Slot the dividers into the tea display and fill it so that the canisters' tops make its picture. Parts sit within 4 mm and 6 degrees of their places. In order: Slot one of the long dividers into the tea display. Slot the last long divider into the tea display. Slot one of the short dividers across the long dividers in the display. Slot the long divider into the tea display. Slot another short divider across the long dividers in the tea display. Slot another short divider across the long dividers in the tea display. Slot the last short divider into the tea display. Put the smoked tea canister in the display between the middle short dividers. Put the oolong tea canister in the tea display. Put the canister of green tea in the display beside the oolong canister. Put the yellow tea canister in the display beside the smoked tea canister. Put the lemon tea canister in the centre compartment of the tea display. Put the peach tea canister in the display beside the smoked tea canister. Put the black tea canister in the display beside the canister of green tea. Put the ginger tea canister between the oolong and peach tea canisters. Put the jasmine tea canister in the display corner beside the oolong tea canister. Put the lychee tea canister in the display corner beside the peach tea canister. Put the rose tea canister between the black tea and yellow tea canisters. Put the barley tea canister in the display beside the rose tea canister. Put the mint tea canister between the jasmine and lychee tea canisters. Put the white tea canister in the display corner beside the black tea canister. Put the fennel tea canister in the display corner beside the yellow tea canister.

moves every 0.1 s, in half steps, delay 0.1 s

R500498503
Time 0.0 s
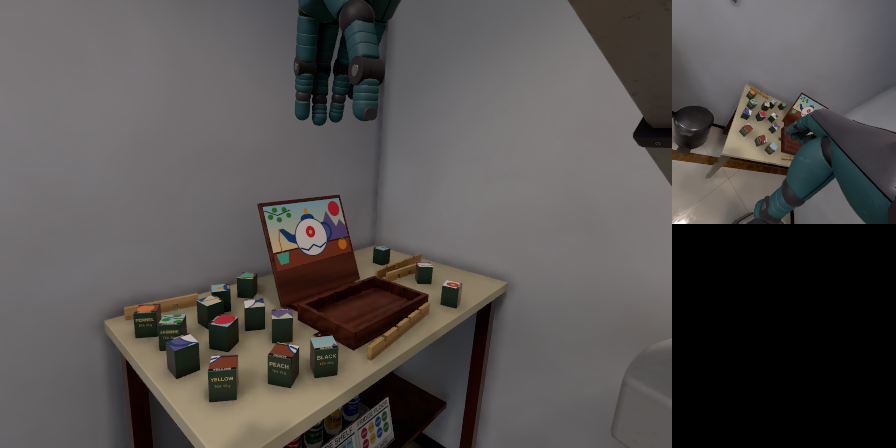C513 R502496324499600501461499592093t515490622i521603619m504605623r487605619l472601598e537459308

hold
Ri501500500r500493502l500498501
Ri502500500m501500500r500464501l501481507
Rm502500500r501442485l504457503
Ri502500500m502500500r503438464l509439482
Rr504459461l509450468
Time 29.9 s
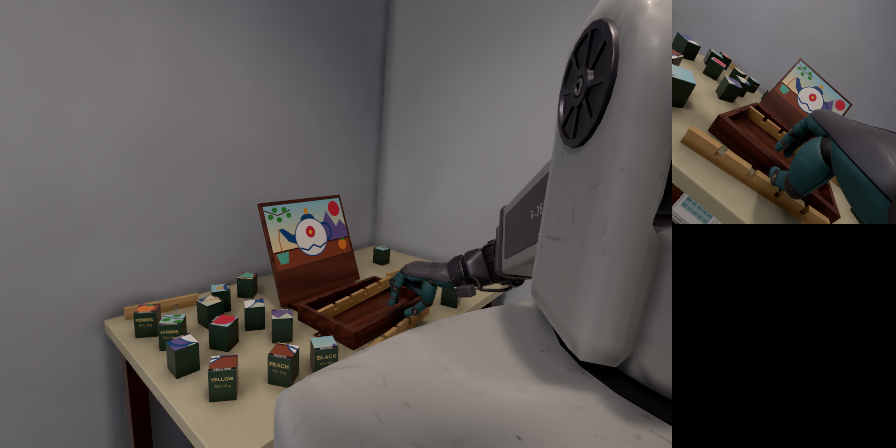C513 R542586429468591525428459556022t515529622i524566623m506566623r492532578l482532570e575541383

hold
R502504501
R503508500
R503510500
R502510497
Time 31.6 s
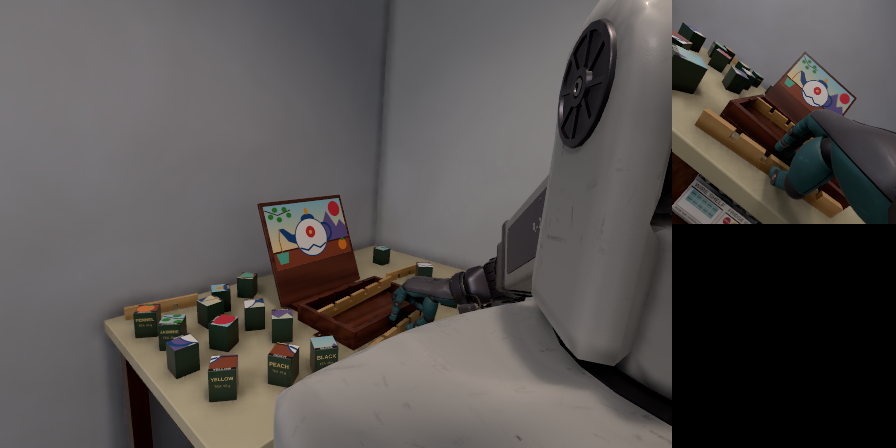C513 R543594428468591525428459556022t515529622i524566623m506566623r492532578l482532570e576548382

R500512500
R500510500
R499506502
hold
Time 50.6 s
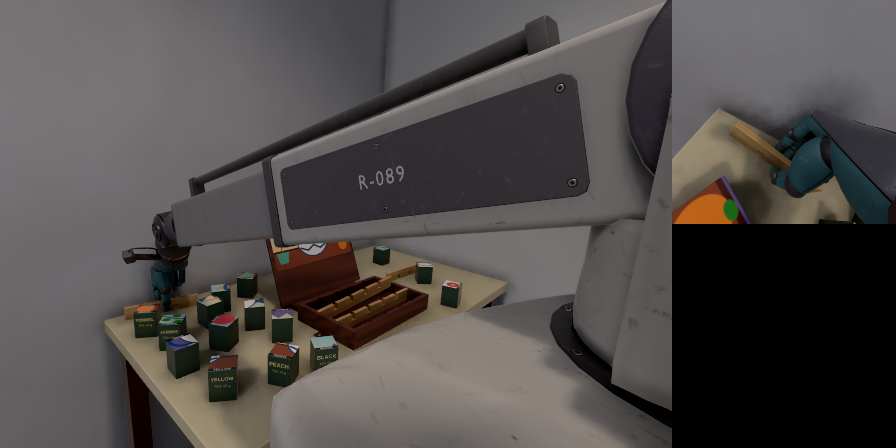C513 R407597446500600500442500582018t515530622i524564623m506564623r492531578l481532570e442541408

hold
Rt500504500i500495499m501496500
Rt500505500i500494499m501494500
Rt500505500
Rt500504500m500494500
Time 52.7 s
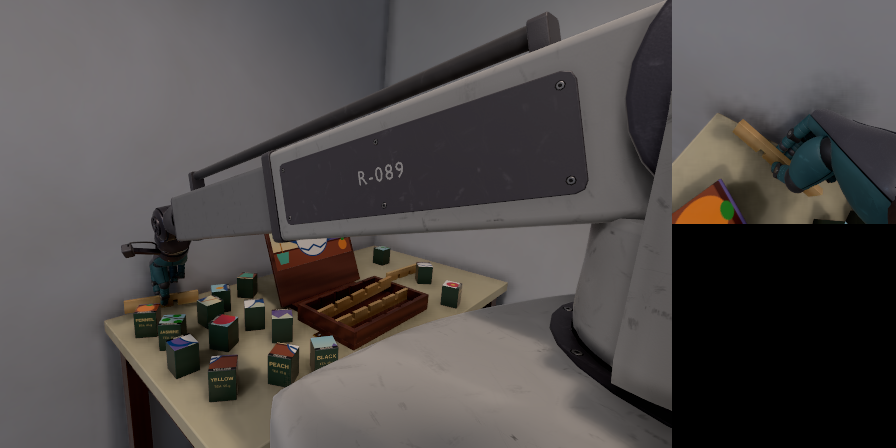C513 R407593446500600500442500582004t515537622i523557621m506555623r492528568l483530559e442538408

R526418499500510500500
R552426497500518500500
R584448495502528501500
R603474492502536501500t500512495r500501498
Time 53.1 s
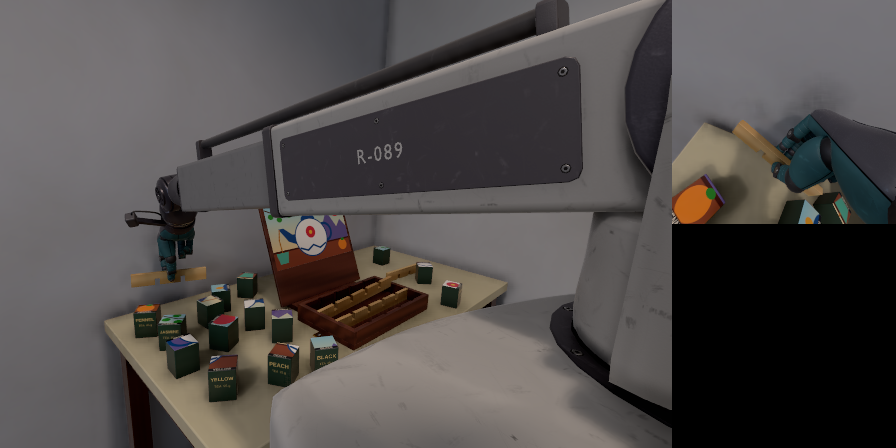C513 R414578446500600500450500587004t515537622i523557621m506556623r492528565l483531557e446525406

R610486493500538500500
R610494493501538498500
R610498493501540498500
R609502492501540498500
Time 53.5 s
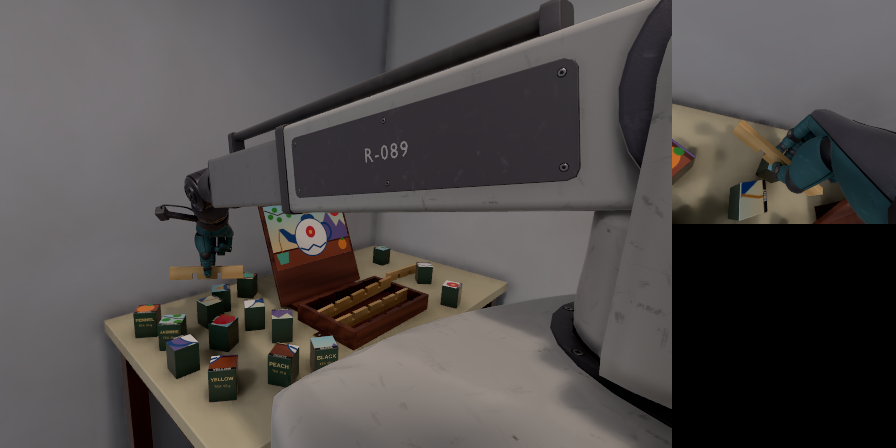C513 R437575444499600501475499597004t515537622i523557621m506556623r493529564l483531557e462521399

R610504493501540498500
R609506492501538498500
R610506493501538498500
R608506493501538498500
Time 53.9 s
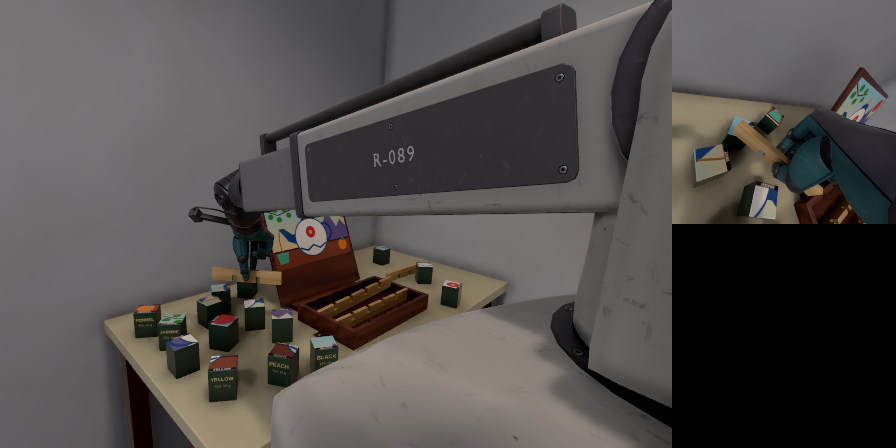C513 R459575442499600502503498600004t515537622i523557621m506556623r493529564l483531557e475521393

R610508493501540498500
R608508493501540498500
R609508494501540496500
R610510493501538496500
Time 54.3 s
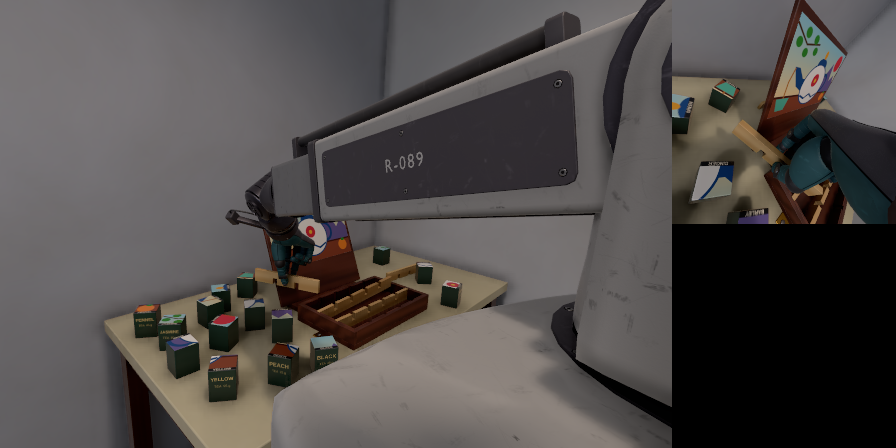C513 R482577440500600504531497595004t515537622i523557621m506556623r493529564l483531557e488522390

R609512492500538497500
R603514492501538498500
R594514495501534498500
R572520497500526497500
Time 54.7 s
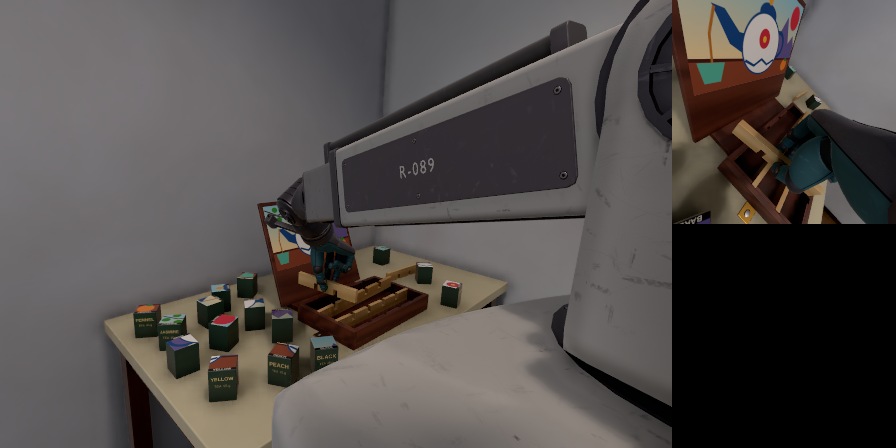C513 R504579438501600504555496583004t515537622i523557621m506556623r493529564l483531557e500524389

R541532498500516497500
R517534500
R506522502
R502512501
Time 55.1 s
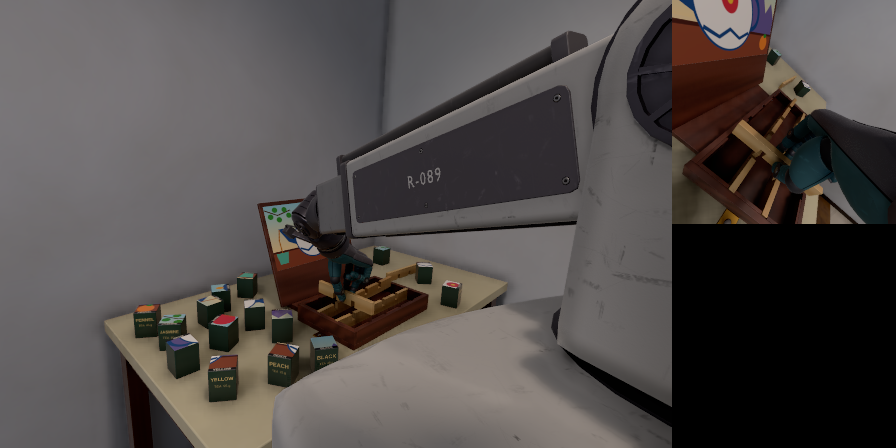C513 R512584438503600504563495578004t515537622i523557621m506556623r493529564l483531557e506528390

hold
R499504502
hold
hold
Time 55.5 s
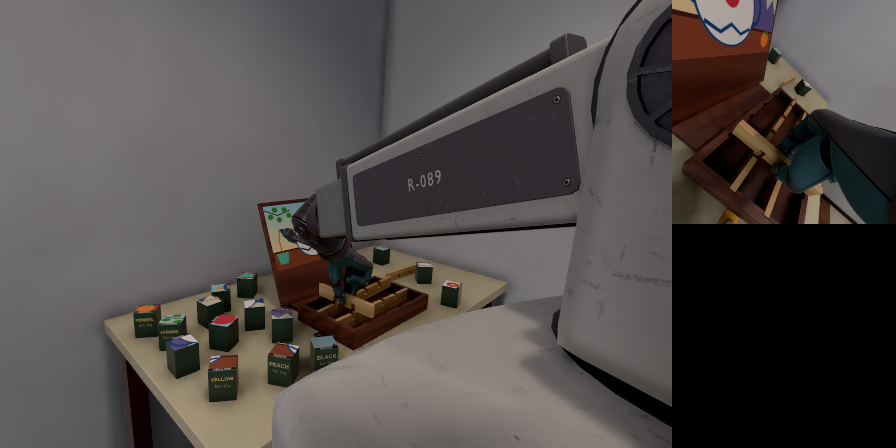C513 R512586438503600504563495578004t515537622i523557621m506556623r493529564l483531557e506530390

R502500501
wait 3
R499500502501502506500
R497500500501504508500
R499504502501504506500
R500508503
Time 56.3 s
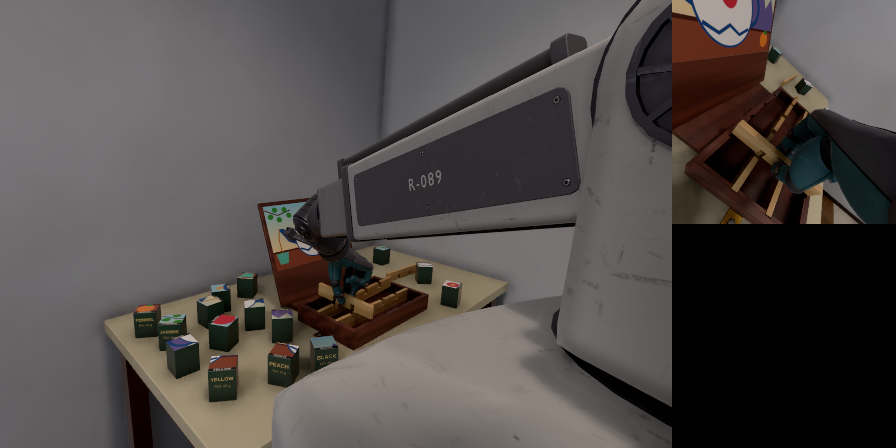C513 R511586437500600505564496577004t515537622i523557621m506556623r493529564l483531557e506530390

R502508501499502502500
hold
R502502501500500500500
R500502503500496500500
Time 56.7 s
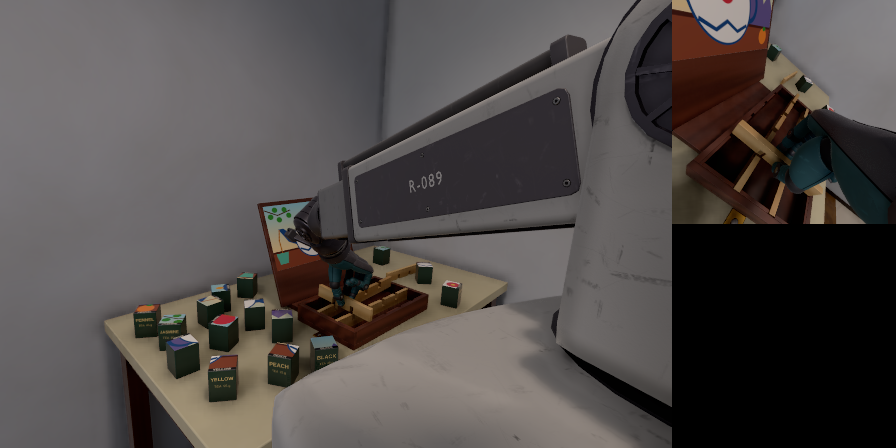C513 R511587437499600504565498576004t515537622i523557621m506556623r493529564l483531557e506531390

R502504501500498500500
R503504500498500499500t499512496
R501504498497502498500
R500504500496500495500
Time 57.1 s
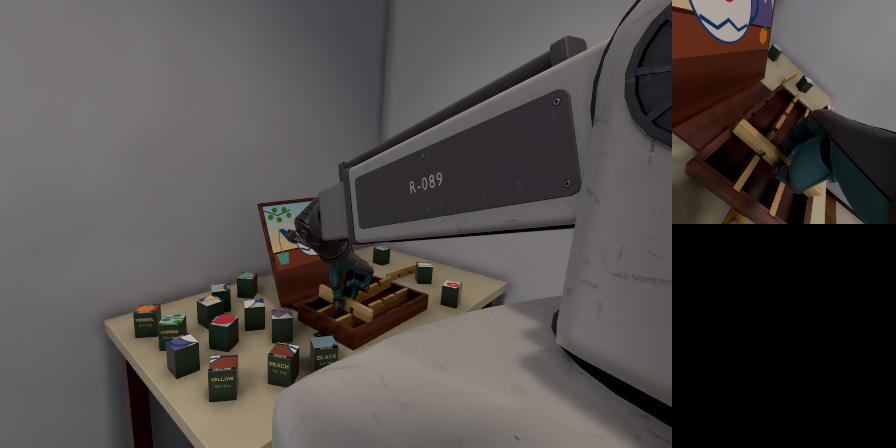C513 R511587437499600504564497577004t515537622i523557621m506555623r493529564l483531557e507531390

R500504500
R499504502497498498500
R500504503497500498500
R502504504497504498500
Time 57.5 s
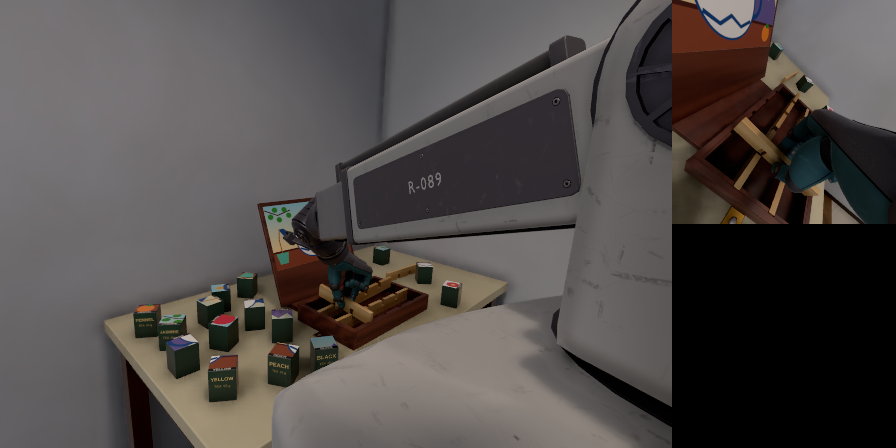C513 R511588437502600502564497577004t515537622i524557622m506556623r493529564l483531557e506531391

R500506503498502499500
R499510502
R499510502500498500500
hold
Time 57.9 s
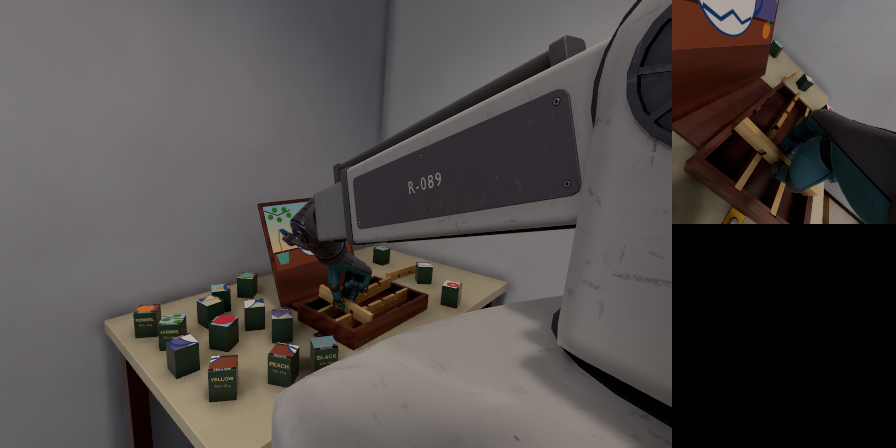C513 R511589437503600501565497576004t515537622i523557621m506556623r493529564l483531557e505532392

hold
hold
R503500500502500501500
R504498498t499513495i499494498m500492496
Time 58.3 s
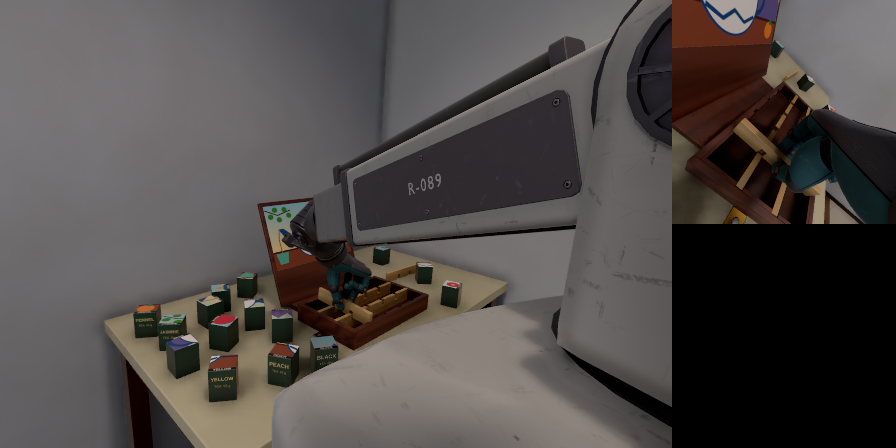C513 R511589438503600501564497576004t515537622i523557621m506556623r493529564l483531557e505533392

R503498500500500497500
R502502501496500495500
R500502500496498495500m499492497
R500502500497496498500
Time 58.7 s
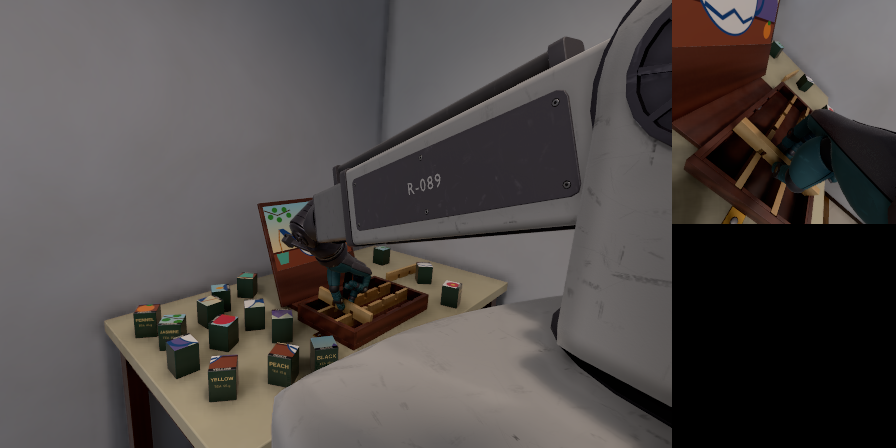C513 R511589437504600501565497576004t515537622i524557621m507556623r493529564l483531557e504532392

R500502503497500498500
R504502505497504498500
R501504506496502495500
R498502503495498494500
